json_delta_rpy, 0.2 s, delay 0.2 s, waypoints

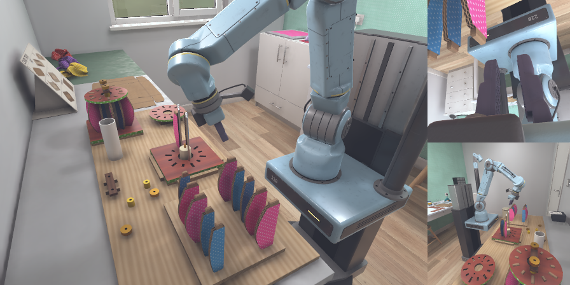R 410 -9 219, -38 9 -92, -23 -97 0, 18. Base. Camera 677 475 540, -38 -76 -53, -89 45 0

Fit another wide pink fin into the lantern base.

{"arm": {"position": {"x": 0.3, "y": 33.9, "z": -31.1}, "rotation": {"roll": -0.1, "pitch": 0.2, "yaw": 13.4}}, "base": {"forward": 0.0, "left": 0.5, "turn_left": 0.0}}
